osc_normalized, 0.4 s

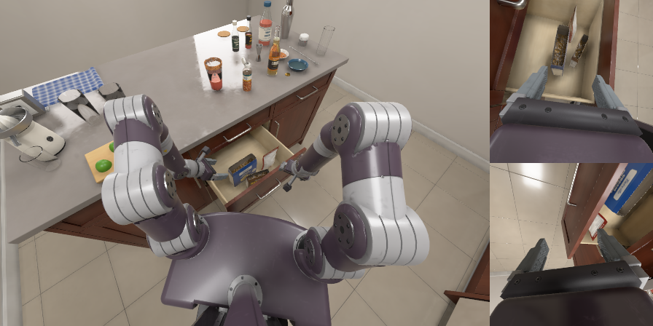R 393 -157 836, 37 1 -93, 29 95 12, 94. L 375 180 824, 47 -48 -74, -70 -71 1, 86. Camera 8 9 1516, 51 7 -85, 13 -99 0

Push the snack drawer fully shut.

[0.023, 0.060, -0.355, -0.021, -0.315, 0.676, -0.15, -0.023, 0.010, 0.034, 0.004, -0.003, 0.005, -0.84]
